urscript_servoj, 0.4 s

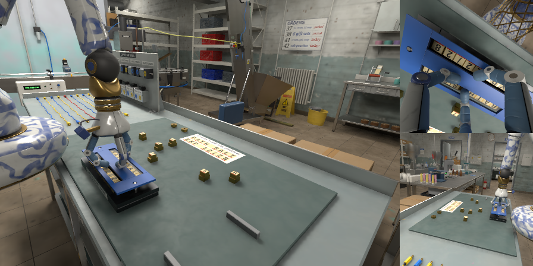R joints 4 25 -30 142 30 15 -153, 315 -179 55, -1 -11 -99, -5 99 -10, 29, tips 0 -19 130, 22 9 132, -22 9 132. Torso joints 588. Base. Camera 153 -697 346, 61 71 -35, 76 -64 4
servoj([0.0742, 0.4321, -0.5318, 2.4736, 0.5151, 0.2610, -2.6706])
rq_move(203)
set_thumb([0.000, -0.019, 0.130])
set_index([0.022, 0.009, 0.132])
set_middle([-0.022, 0.009, 0.132])
set_torso([0.588])
set_base([0.000, 0.000, 0.0000])

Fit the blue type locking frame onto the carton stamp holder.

servoj([0.0844, 0.4347, -0.5213, 2.4752, 0.5211, 0.2539, -2.6773])
rq_move(229)
set_thumb([0.000, -0.020, 0.130])
set_index([0.013, 0.008, 0.128])
set_middle([-0.013, 0.008, 0.129])
set_base([0.000, 0.000, -0.0001])
